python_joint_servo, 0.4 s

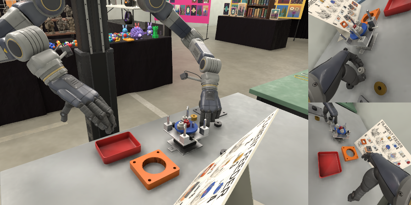R joints 77 57 -87 110 69 -68 -16, 439 -219 168, 0 0 -100, 73 68 0, 96, tips 15 -23 117, 21 117 117, 4 117 119, -13 118 115, -28 113 96. L joints 80 50 -109 94 61 -42 -22, 442 221 16, 0 0 -100, -77 64 0, 27, tips 15 -24 125, 24 -66 126, 7 -66 125, -10 -43 57, -22 -41 51. Torso joints 641. Base. Camera 955 -346 472, -75 49 -44, 55 84 0
right.servo_j([1.346, 0.987, -1.510, 1.916, 1.200, -1.182, -0.280])
right.gripper.move(0.096)
right.move_thumb(0.015, -0.023, 0.117)
right.move_index(0.021, 0.117, 0.117)
right.move_middle(0.004, 0.117, 0.119)
right.move_ring(-0.013, 0.118, 0.115)
right.move_little(-0.028, 0.113, 0.096)
left.servo_j([1.403, 0.872, -1.904, 1.632, 1.071, -0.741, -0.390])
left.gripper.move(0.027)
left.move_thumb(0.015, -0.024, 0.125)
left.move_index(0.024, -0.066, 0.126)
left.move_middle(0.007, -0.066, 0.125)
left.move_ring(-0.010, -0.043, 0.057)
left.move_little(-0.022, -0.041, 0.051)
torso.move(0.641)
base.move(0.000, 0.000, 0.000)

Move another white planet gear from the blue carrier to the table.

right.move_thumb(0.015, -0.024, 0.117)
right.move_index(0.021, 0.118, 0.117)
right.move_middle(0.004, 0.118, 0.119)
right.move_ring(-0.013, 0.119, 0.115)
right.move_little(-0.028, 0.114, 0.095)
left.servo_j([1.404, 0.876, -1.900, 1.642, 1.071, -0.749, -0.383])
left.gripper.move(0.033)
left.move_thumb(0.016, -0.023, 0.125)
left.move_index(0.024, -0.071, 0.126)
left.move_middle(0.007, -0.071, 0.125)
left.move_ring(-0.010, -0.039, 0.064)
left.move_little(-0.022, -0.039, 0.058)
